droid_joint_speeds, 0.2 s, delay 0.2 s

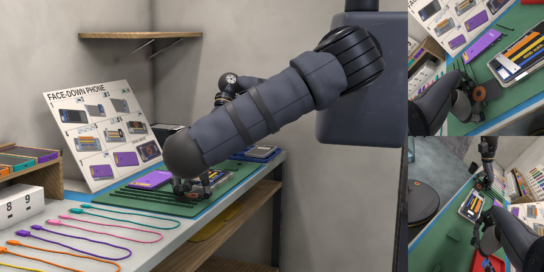R joints 17 58 -14 102 94 -83 -63, 437 -322 918, 0 0 -100, 14 99 0, 0, tips 17 40 106, 20 51 107, 7 44 69, -10 41 61, -22 40 55. L joints 58 19 -91 111 22 -86 84, 442 -31 856, -1 0 -100, -99 17 1, 24, tips 16 -19 106, 16 -74 108, 7 -43 74, -10 -40 66, -22 -39 59. Torso joints 730. Base. Camera 54 1215 1291, 27 -94 -20, -96 -27 0

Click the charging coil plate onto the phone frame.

[0.00, 0.00, 0.00, 0.00, 0.00, 0.00, 0.00, 1.00, 0.000, 0.000, 0.000, 0.000, 0.000, 0.000, 0.000, 0.000, 0.000, 0.000, 0.000, 0.000, 0.000, 0.000, 0.000, 0.00, 0.01, 0.00, 0.01, 0.00, 0.00, 0.00, 0.91, -0.002, -0.008, -0.002, 0.001, 0.007, -0.004, 0.000, 0.001, -0.015, 0.000, 0.000, -0.008, 0.005, 0.000, -0.012, 0.000, 0.000, 0.000, 0.00]
